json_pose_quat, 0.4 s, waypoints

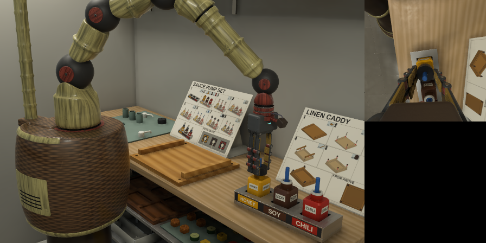R 261 -610 143, 0 0 -100, 95 -31 -1, 46. Base. Camera -938 -1148 664, 78 56 -28, 58 -82 0
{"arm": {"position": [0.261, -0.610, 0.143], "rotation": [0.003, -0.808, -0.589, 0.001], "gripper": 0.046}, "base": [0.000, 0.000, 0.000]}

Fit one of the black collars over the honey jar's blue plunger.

{"arm": {"position": [0.261, -0.610, 0.139], "rotation": [0.004, -0.717, -0.698, 0.001], "gripper": 0.040}, "base": [0.000, -0.001, 0.000]}
